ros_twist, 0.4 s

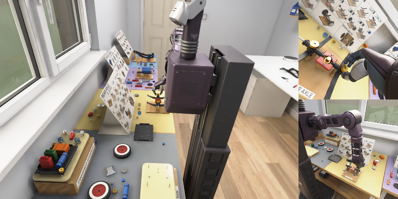R 146 -508 93, 1 -1 -100, 100 2 0, 23, tips 11 21 105, 21 57 105, 6 57 105, -8 34 51, -18 34 46. Base. Camera 166 685 734, 3 -86 -50, -100 -6 3

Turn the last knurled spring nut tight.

twist: {linear: {x: 0.001, y: 0.000, z: -0.001}, angular: {x: -0.01, y: 0.02, z: 1.73}}
gripper: {position: 0.024}
thumb: {thumb_x: 0.003, thumb_y: 0.000, thumb_z: 0.000}
index: {index_x: -0.003, index_y: 0.002, index_z: 0.000}
middle: {middle_x: 0.000, middle_y: 0.003, middle_z: 0.001}
ring: {ring_x: 0.000, ring_y: 0.000, ring_z: 0.006}
little: {little_x: 0.000, little_y: -0.001, little_z: 0.006}
cmd_vel: {linear: {x: 0.000, y: 0.000}, angular: {z: 0.000}}
